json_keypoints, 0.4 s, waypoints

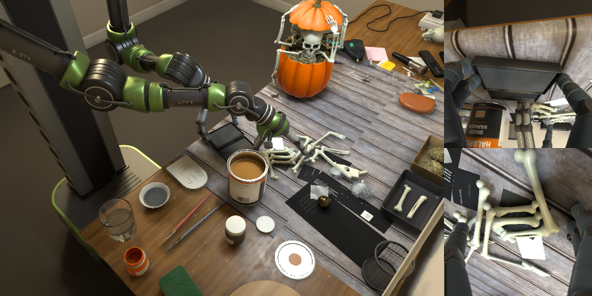R 664 272 35, 23 15 -96, -81 -52 -27, 126, tips 0 -75 146, 12 74 147, -12 73 147. L 455 242 23, 46 -11 -88, 22 97 -1, 101, tips 0 59 146, 12 -62 147, -12 -56 147. Camera 979 -337 801, -45 50 -75, 75 66 0
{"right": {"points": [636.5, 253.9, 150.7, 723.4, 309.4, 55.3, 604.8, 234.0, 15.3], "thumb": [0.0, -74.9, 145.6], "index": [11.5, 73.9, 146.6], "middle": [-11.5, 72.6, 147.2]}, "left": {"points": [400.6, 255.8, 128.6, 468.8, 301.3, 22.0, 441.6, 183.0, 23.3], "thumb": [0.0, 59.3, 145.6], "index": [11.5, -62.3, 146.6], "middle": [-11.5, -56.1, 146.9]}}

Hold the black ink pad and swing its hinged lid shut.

{"right": {"points": [634.1, 253.6, 167.4, 721.4, 309.0, 72.3, 602.5, 234.4, 31.8], "thumb": [0.0, -74.8, 145.6], "index": [11.5, 73.6, 146.8], "middle": [-11.5, 76.6, 146.2]}, "left": {"points": [401.1, 254.9, 127.6, 467.6, 293.5, 21.1, 443.2, 189.8, 21.6], "thumb": [0.0, 44.0, 146.9], "index": [11.5, -45.0, 148.6], "middle": [-11.5, -47.7, 148.1]}}
